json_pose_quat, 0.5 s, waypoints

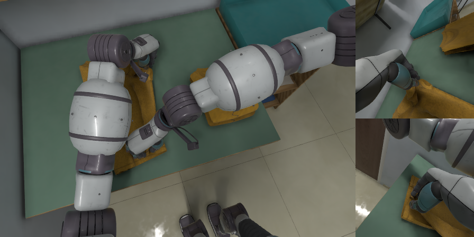R 392 169 30, -1 4 -100, 4 100 4, 15, tips 22 38 153, 30 72 155, 6 74 154. L 685 63 88, 17 1 -98, -60 80 -10, 0, tips 20 -47 154, 31 -61 155, 6 -62 154. Base. Camera 206 143 721, 35 -15 -93, -36 -93 2
{"right": {"position": [0.392, 0.169, 0.030], "rotation": [0.006, -0.019, -1.000, -0.022], "gripper": 0.015, "thumb": [0.022, 0.038, 0.153], "index": [0.030, 0.072, 0.155], "middle": [0.006, 0.074, 0.154]}, "left": {"position": [0.685, 0.063, 0.088], "rotation": [0.084, -0.319, 0.944, -0.024], "gripper": 0.000, "thumb": [0.020, -0.047, 0.154], "index": [0.031, -0.061, 0.155], "middle": [0.006, -0.062, 0.154]}, "base": [0.000, 0.000, 0.000]}

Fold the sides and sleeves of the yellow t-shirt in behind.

{"right": {"position": [0.394, 0.164, 0.030], "rotation": [0.003, -0.019, -1.000, -0.019], "gripper": 0.001, "thumb": [0.021, 0.045, 0.153], "index": [0.030, 0.060, 0.154], "middle": [0.006, 0.064, 0.155]}, "left": {"position": [0.686, 0.063, 0.088], "thumb": [0.024, -0.077, 0.142], "index": [0.029, -0.043, 0.146], "middle": [0.007, -0.055, 0.150]}}
